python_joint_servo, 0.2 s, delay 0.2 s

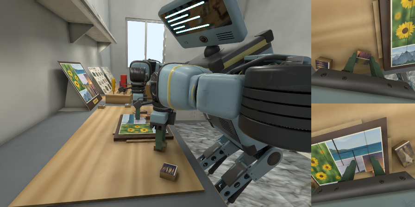R joints 129 21 -99 103 -85 83 -99, 473 -48 45, 0 0 -100, -1 -100 0, 44. L joints 123 53 -93 130 89 -88 52, 397 208 35, 0 0 -100, -43 -90 0, 38. Torso joints 340. Base. Camera 488 651 291, -15 -96 -25, -99 14 4
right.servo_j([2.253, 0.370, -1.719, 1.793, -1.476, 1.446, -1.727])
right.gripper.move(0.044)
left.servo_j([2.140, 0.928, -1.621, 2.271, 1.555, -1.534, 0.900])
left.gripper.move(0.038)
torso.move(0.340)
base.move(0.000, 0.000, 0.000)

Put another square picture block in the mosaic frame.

right.servo_j([2.287, 0.417, -1.697, 1.808, -1.440, 1.478, -1.662])
right.gripper.move(0.049)
left.servo_j([2.181, 0.910, -1.582, 2.272, 1.615, -1.576, 0.902])
left.gripper.move(0.031)
